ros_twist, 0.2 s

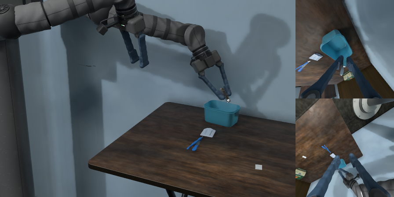R 632 71 285, -1 34 -94, -97 23 9, 32. L 787 382 108, 56 6 -83, 49 78 39, 10. Camera 1487 -1040 678, -56 75 -35, 80 59 0

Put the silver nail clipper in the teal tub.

right_twist: {linear: {x: 0.000, y: 0.000, z: 0.000}, angular: {x: 0.00, y: 0.00, z: 0.00}}
right_gripper: {position: 0.032}
left_twist: {linear: {x: 0.000, y: 0.001, z: -0.015}, angular: {x: 0.00, y: 0.00, z: 0.00}}
left_gripper: {position: 0.000}
